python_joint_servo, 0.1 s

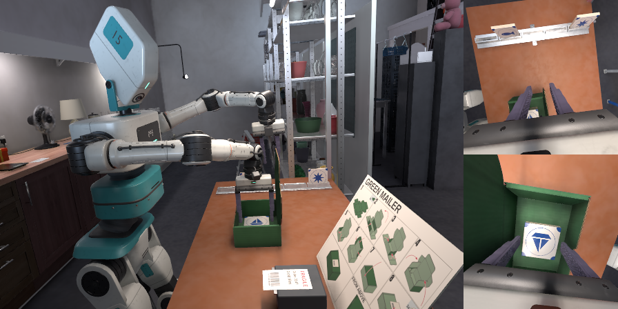R joints 90 0 -106 67 97 -75 -26, 500 31 51, 0 0 -100, -100 -2 0, 106. L joints 111 25 -108 70 101 -93 -47, 574 214 229, 6 17 -98, 100 2 6, 47. Torso joints 365. Base. Camera 550 -1011 552, -11 97 -23, 99 10 -8
right.servo_j([1.573, 0.008, -1.856, 1.163, 1.687, -1.311, -0.447])
right.gripper.move(0.106)
left.servo_j([1.931, 0.435, -1.887, 1.221, 1.762, -1.615, -0.822])
left.gripper.move(0.047)
torso.move(0.365)
base.move(0.000, 0.000, 0.000)

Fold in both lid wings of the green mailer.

right.servo_j([1.642, 0.032, -1.822, 1.204, 1.727, -1.368, -0.439])
left.servo_j([1.928, 0.435, -1.888, 1.224, 1.760, -1.612, -0.819])
torso.move(0.367)
